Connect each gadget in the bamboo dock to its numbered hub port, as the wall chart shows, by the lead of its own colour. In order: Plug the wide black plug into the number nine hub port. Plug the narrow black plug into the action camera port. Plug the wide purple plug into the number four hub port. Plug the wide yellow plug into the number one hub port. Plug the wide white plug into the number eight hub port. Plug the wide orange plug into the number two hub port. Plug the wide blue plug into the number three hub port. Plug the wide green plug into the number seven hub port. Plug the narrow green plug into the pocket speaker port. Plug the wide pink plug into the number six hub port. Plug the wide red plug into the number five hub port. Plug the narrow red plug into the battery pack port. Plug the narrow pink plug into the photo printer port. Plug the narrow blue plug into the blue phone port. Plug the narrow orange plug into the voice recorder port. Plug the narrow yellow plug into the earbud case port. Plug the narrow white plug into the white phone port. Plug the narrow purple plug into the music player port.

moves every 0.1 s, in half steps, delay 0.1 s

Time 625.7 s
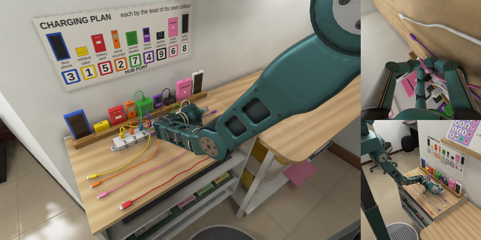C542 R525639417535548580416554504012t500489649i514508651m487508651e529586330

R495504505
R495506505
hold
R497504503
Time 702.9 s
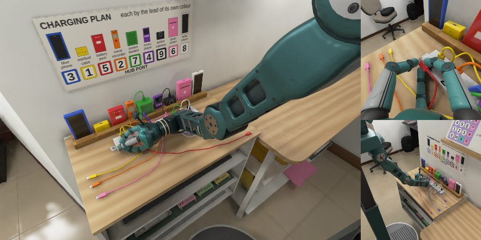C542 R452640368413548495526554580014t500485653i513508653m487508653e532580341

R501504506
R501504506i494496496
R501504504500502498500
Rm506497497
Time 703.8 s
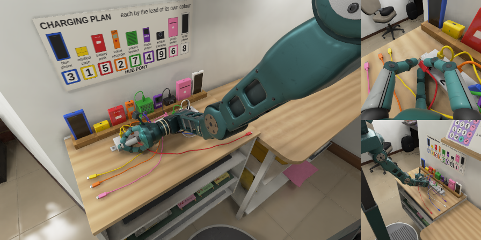C542 R452640369413549496526554580016t500483653i514508652m486508652e533580341

Rm505497498
hold
Ri495497498m504498498
hold
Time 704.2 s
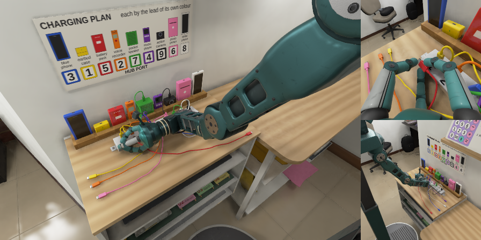C542 R452640369413549496526554580016t500483653i514508652m486508652e533580341

Rt500502500i498499499m502499499
R500502502t500503499i497498499
R500500502i498499499
hold
hold
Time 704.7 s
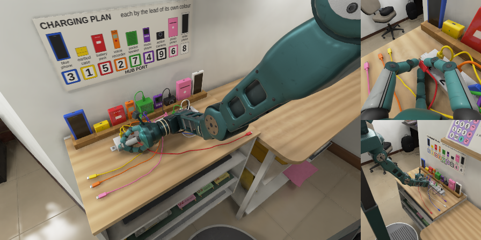C542 R452640369413549496527554580015t500486652i514508652m486508652e533581340

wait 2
R499502502
hold
R499502502
hold
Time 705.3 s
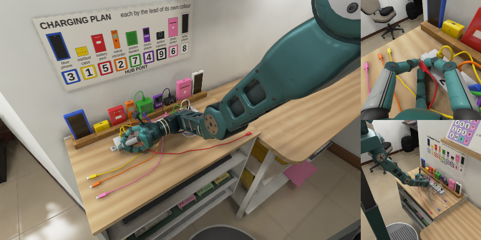C542 R452640369413549496527554579015t500486652i514508652m486508652e533581341

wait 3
R500502502
hold
R499502502
hold
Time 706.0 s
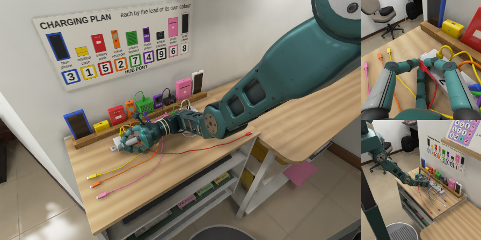C542 R452640369413549496527554580015t500486652i514508652m486508652e532580341

hold
Rt500502499i495497498m505497498
Rt500511495i485491492m515491492
Rt500519489i474485482m526485482
Rt500521486i469482476m531482476
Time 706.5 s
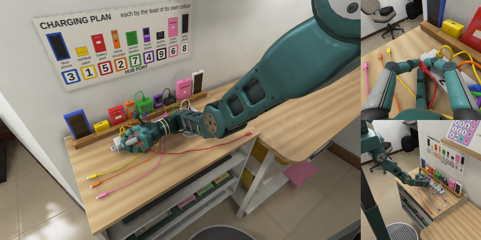C542 R452640369413549496527554579012t500489650i513508652m486508652e532580342

Rt500515490i469482475m531482475
Rt500512493m531482475
Rt500510494m532482475
R500500500t500509494i468483474m532482474
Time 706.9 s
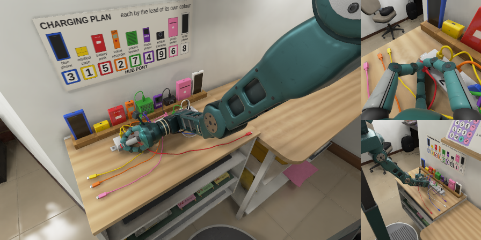C542 R452640369413549496527554580005t500498646i512507651m487507651e532580342

R502498500i468483474m532483474
R503496495i468483474m532483474
R504492493t500508495i468483474m532483474
R504492493i467483474m533483474
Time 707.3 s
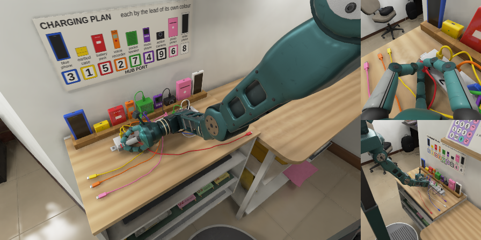C542 R452640369413549496527554579005t500498646i513507651m487507651e533581340

R505492495i467483473m533484474
Ri467484474m533484474
Ri467484473m533484473
Rt500507496i467484473m533484474
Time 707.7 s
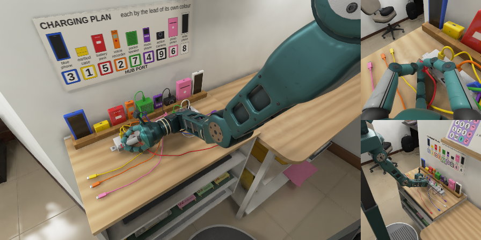C542 R453638368413549496527554579005t500498646i512507651m487507651e535583337

Ri467484473m533484474
Ri466484473m534485473
Ri466485473m534485473
Ri466485473m534485473
Ri466485472m534485473
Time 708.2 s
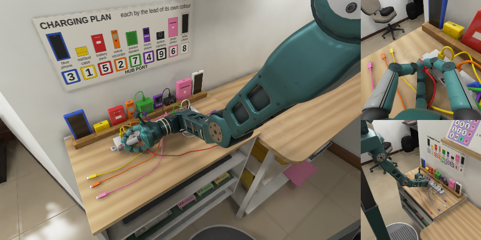C542 R453638368413549496527554579005t500498646i512507651m487507651e535583337

R500498500502498500500t500506496i466485472m534485472
R503482497506494499500t500506497i465485472m535485473
R509464496511490495500i466485472m534486473
R520450497519486493500i466486473m534486474
R528442503528486489500t500505497i466486472m534486473
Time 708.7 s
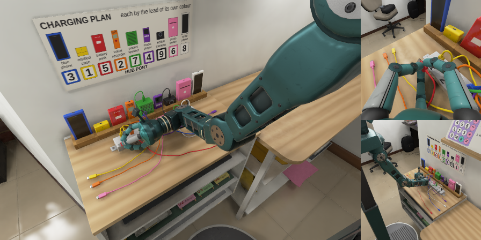C542 R454635367414551494524550583005t500498646i512507651m487507651e537584334

R538442513539486484500i465486472m535486473
R547446521546488480500i465486472m535486473
R551458530550492479500t500504498i465486473m535486473
R552472534550492477500i466486472m535486473
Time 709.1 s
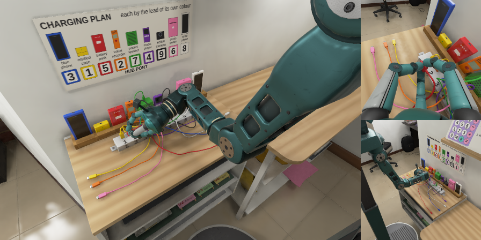C542 R464622371422563504520517596005t500497646i512507651m487507651e542588326

R551486537550492477500i465486472m535487473
R549496539549492475500i465486472m535487473
R547506540549490473500t500503498i465486472m535487472
R543512539546488472500i465487472m535487472
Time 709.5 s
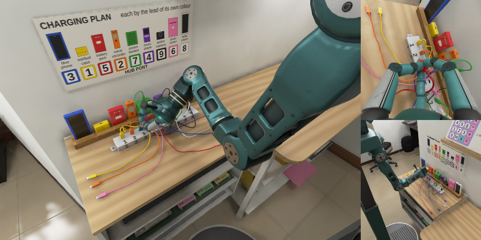C542 R474619379432570523515482597005t500497646i512507651m487507651e544588324

R539520538543484468500t500513491i469482476m531482476
R532524535541482465500
R522528536536480462500
R515528535531478461500
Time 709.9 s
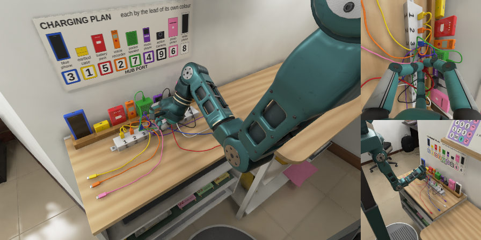C542 R483623387445574540495450586004t500498646i513507651m487507651e544589323

R503526534527478462500
R494524533522480465500
R486522533515486471500
R481522530511490477500
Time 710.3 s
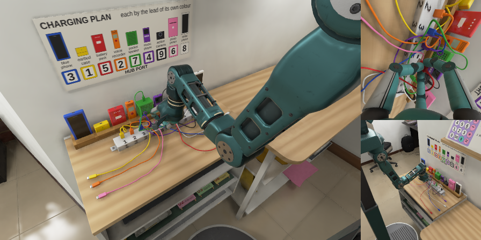C542 R485630396460578548464439570004t500499646i513507651m487507651e537586328

R485516522507494486500
R493510512502498493500
R497504505501500498500
hold
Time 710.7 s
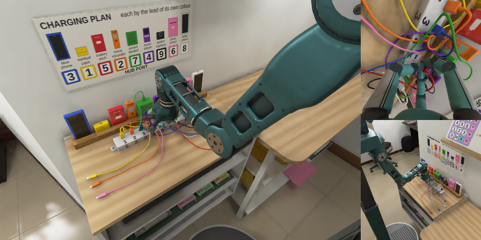C542 R482633400466580550455440566004t500499646i513507651m487507651e533585331

hold
hold
hold
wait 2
R500506500
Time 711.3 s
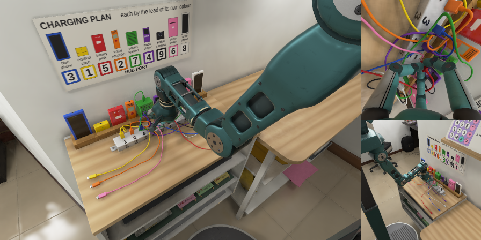C542 R482633400466580550455440566004t500499646i513507651m487507651e533585331

R500510500
R500512500
R500510500
R500508500
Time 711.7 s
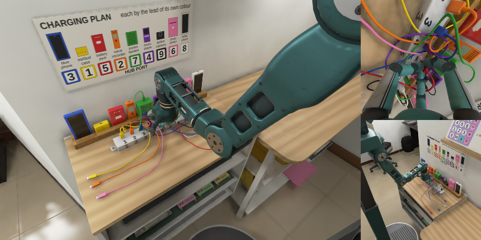C542 R482635400466580550455440566004t500499646i513507651m487507651e533585331

R500506500
R500506500
R500506500
hold
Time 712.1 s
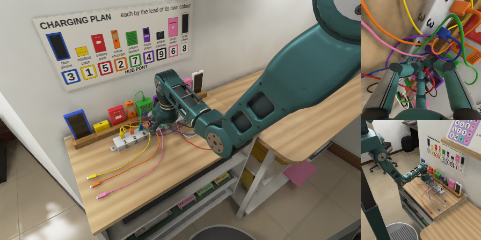C542 R482637400466580550455440566003t500500644i513507651m487507651e533585331

R500504500
hold
hold
hold
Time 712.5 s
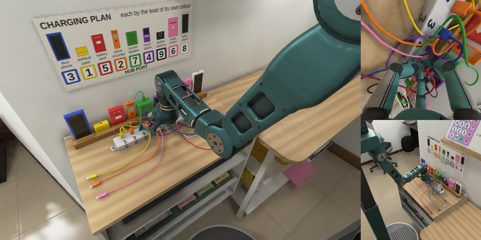C542 R482637400466579550455439566003t500501644i513507651m487507651e534585331

R500506500
R500508500
R500508500
R500510500
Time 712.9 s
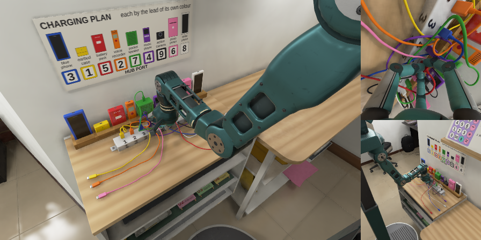C542 R482637400466579550456439566003t500501644i513507651m487507651e534585331

R500512500
R500514500
hold
hold
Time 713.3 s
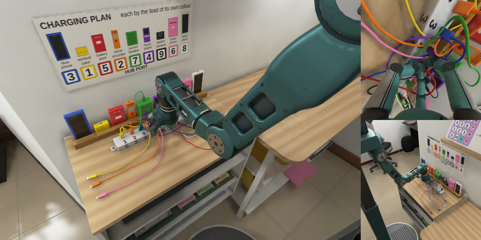C542 R482638400466579551456439566004t500501644i513507651m487507651e534585330

hold
R498510500
R498512500
hold
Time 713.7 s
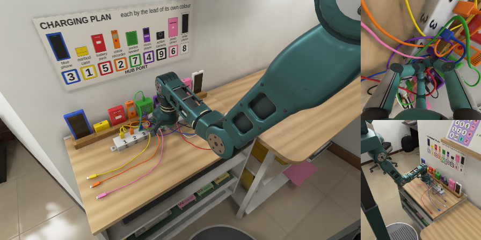C542 R482638400466579551456439566004t500502643i513507651m487507651e534585330

R498514500
hold
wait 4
R498510500
R500508500
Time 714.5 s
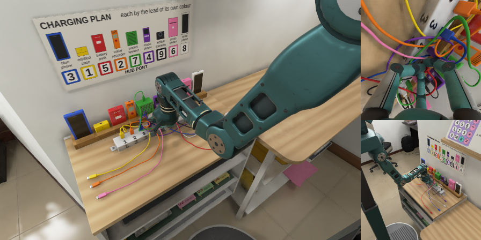C542 R482638400466579551456439565005t500502643i512507651m487507651e534585330

R500504500t500507495
hold
R498502500
hold
hold
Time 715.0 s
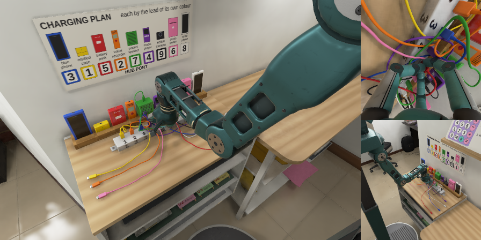C542 R482638400466579550456439566004t500502643i512507651m487507651e534585330

R500502500t500504498i483490490m517490490
Rt500499500i499500500m501500500
Ri501500500m499500500
R500500500t500498500i501501500m499501500
Rt500497500i501501499m499501499
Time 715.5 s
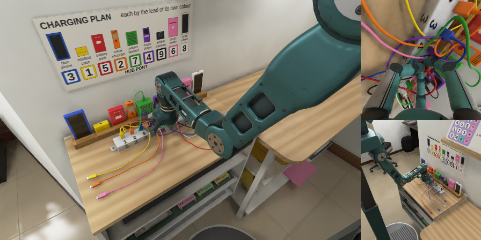C542 R482638400466580550455439566007t500501643i514508652m485509652e534585330

R499498502
R500492500502500501500
R500484500507500504500
R500482500507500504500
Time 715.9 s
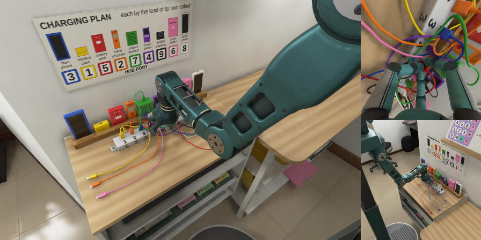C542 R482637400465579551456438565008t500499643i515509651m484509651e534585330

R500478500507500504500
R502482500505498505500
R502490500505498503500t500493504
R500494500502500501500t500489507i500500501m500500501
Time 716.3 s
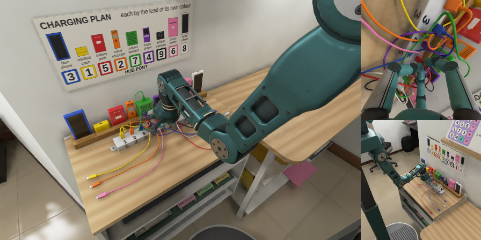C542 R482633400462575555458434562009t500498643i515509651m484509651e536586328

Rt500487507i501500501
Rt500490505
Rt500493502
Rt500496501
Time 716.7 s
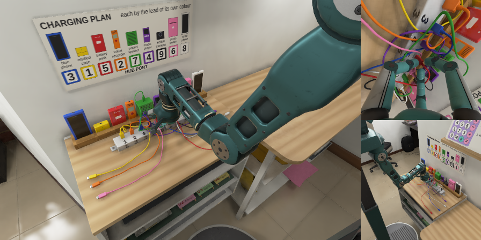C542 R482632400462574555458433561018t500484651i516509652m484509652e536586327

Rt500498501
Rt500501501i498499500m502499500
R499500502t500503501i496498500m504498500
R497500503t500505500
R497498503t500505500i496498500m504498500
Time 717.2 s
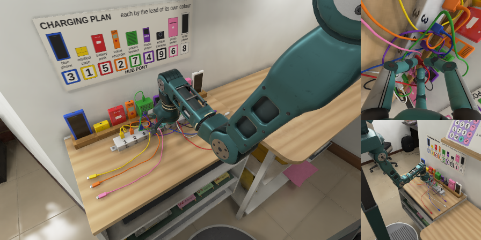C542 R482632401462574555458433561016t500484653i514508652m486508652e536586327

R499498502t500502499i499499499m501499499
Rt500504498i494497497m506497497
Rt500501500i499500500m501500500
R500502500t500503499i496498499m504498499
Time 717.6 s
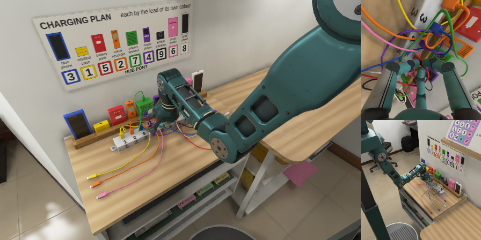C542 R482632401462574555458433561006t500488651i510506651m490506651e536586328

R500504500t500504499i496497498m504497498
Rt500505498i494496497m506496497
R500502500t500503499i495497498m505497498
hold
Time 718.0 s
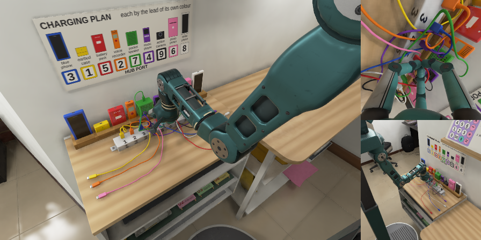C542 R482632401462574555458433561002t500492650i508505651m491505651e536586328

hold
R500504500t500502499
R500508500t500497502i502501501m499501501
R500510498i502501502m499501502
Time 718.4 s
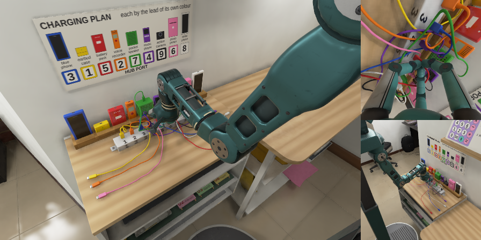C542 R482632401462574555458433561002t500492650i508505651m491505651e536586328

R501508498
Rm499501501
Rt500499500
R500500500500500500500
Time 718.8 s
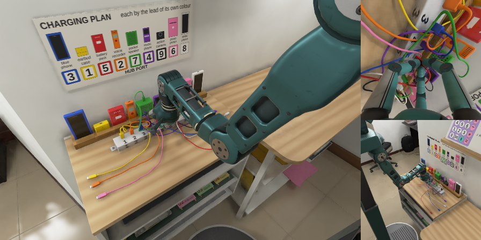C542 R482633401462574555458433561007t500489652i511506653m489506653e536586328

hold
Rm501499499
Ri499499499
Rm502499499
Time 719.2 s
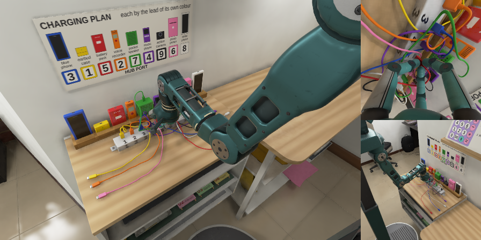C542 R482633401462574556458433561008t500489652i511506653m489506653e536586327

hold
hold
Rm502499500
Ri498499498
Rm503498499
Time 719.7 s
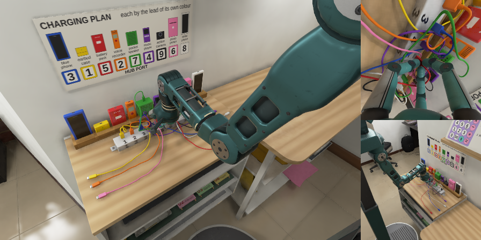C542 R482633401462574556458433561008t500489652i511506653m489506653e536586327

Ri498499499
hold
hold
hold
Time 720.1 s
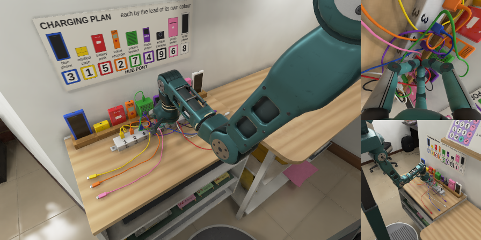C542 R482633401462574556458433561006t500489652i509505652m490506653e536586327

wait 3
Ri500500501
Rm503498498
hold
hold
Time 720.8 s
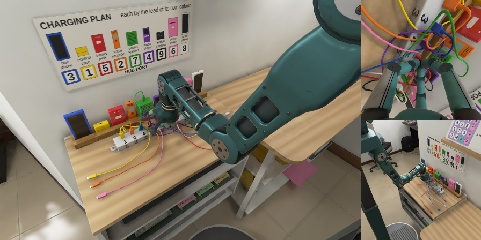C542 R482633401462574556458433561006t500489652i510506653m491505652e536586327

Rm502499499
hold
hold
Ri499499499
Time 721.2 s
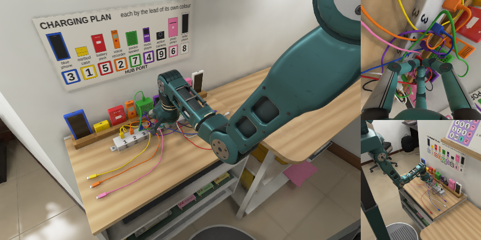C542 R482633401462574556458433561006t500489652i510506653m491505652e536586327

Rm501500500
hold
hold
Ri498499499m500500499
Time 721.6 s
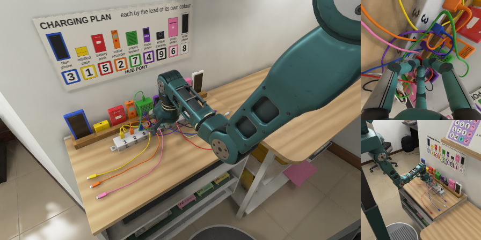C542 R482633401462574556458433561006t500489652i510506653m491505652e536586327

Ri498499498m500500499
Rm500500499
Rm501500500
hold
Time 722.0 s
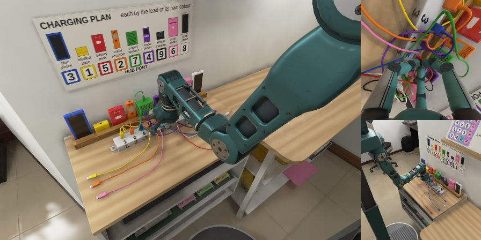C542 R482633401462574556458433561006t500489652i510506652m490506652e536586327

hold
Rm501499500
hold
Ri498499500
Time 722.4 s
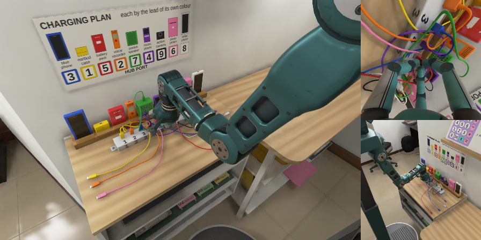C542 R482633401462574556458433561007t500489652i510506652m490506653e536586327

hold
hold
hold
hold
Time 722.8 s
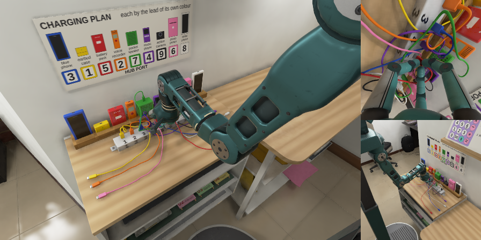C542 R482633401462574556458433561007t500489652i510506653m489506653e536586327

Rm502499499
hold
Rt500498500i500500499m500500499
Rt500493500i506503499m495503499
R500500500t500493500i507504499m494503499
R500498500i507504500m494504500
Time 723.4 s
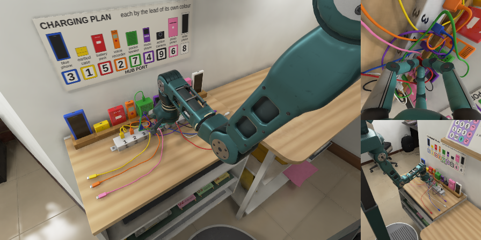C542 R482633401462574555458433561015t500483652i513508652m486508652e536586327

Ri503502500m497502500
Ri501500501m499501501
R499498502
R495498505
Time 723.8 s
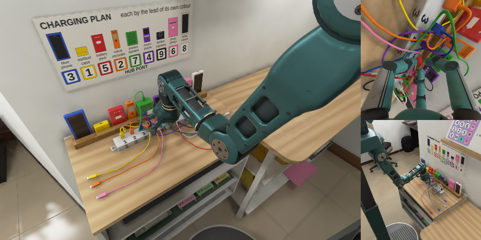C542 R482633401462574555458433561022t500481652i517510652m483510652e536586327

R496498507
R496500507
R496500507
R495500505
